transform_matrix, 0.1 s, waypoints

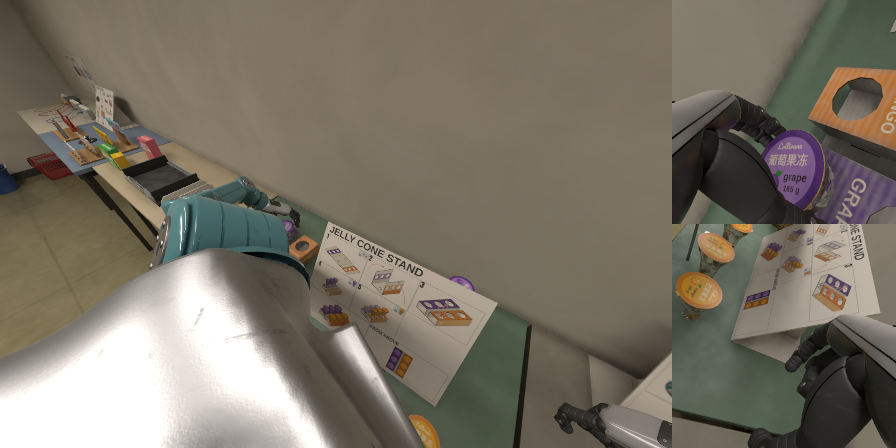R 411 -79 233, 2 -14 -99, -12 98 -14, 42, tips 15 8 118, 15 86 118, 6 44 74. L 174 728 84, 0 0 -100, -100 3 0, 85, tips 15 2 124, 21 -99 125, 4 -96 125. Base. Head 64 42. Camera 77 75 681, 32 66 -68, 90 -44 0
right matrix: -0.993 -0.118 0.019 0.411 -0.120 0.983 -0.136 -0.079 -0.003 -0.137 -0.991 0.233; gripper: 0.042; thumb: 0.015 0.008 0.118; index: 0.015 0.086 0.118; middle: 0.006 0.044 0.074
left matrix: -0.033 -0.999 0.000 0.174 -0.999 0.033 0.005 0.728 -0.005 0.000 -1.000 0.084; gripper: 0.085; thumb: 0.015 0.002 0.124; index: 0.021 -0.099 0.125; middle: 0.004 -0.096 0.125
base: 0.000 0.000 0.000
head: 1.115 0.741

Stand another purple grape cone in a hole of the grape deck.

right matrix: -0.993 -0.116 0.015 0.411 -0.117 0.985 -0.129 -0.078 0.000 -0.130 -0.992 0.233; gripper: 0.043; middle: 0.006 0.044 0.075
left matrix: -0.033 -0.999 0.000 0.174 -0.999 0.033 0.005 0.728 -0.005 0.001 -1.000 0.085; gripper: 0.088; thumb: 0.015 0.004 0.124; index: 0.021 -0.098 0.125; middle: 0.004 -0.099 0.125
